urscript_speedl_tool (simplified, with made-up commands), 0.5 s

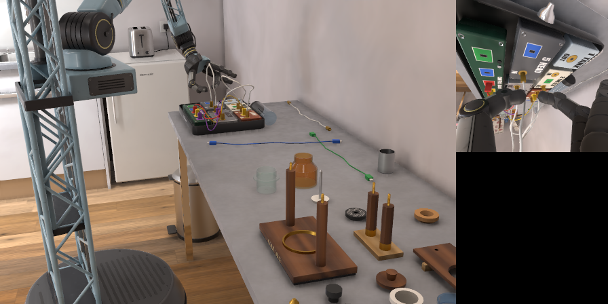R -96 482 2195, 44 77 -46, 84 -17 51, 20, tips 0 -23 158, 30 125 157, 0 21 160, -30 124 157. Base. Camera 599, -1 33 94, 100 3 0

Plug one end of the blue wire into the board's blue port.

speedl(in_tool([-0.111, 0.216, -0.030, 0.43, 0.39, 0.52]), a=5)
rq_move(221)
set_thumb([0.000, 0.000, 0.000])
set_index([0.000, 0.000, 0.000])
set_middle([0.000, 0.000, 0.000])
set_ring([0.000, 0.000, 0.000])
set_base([0.000, 0.000, 0.000])
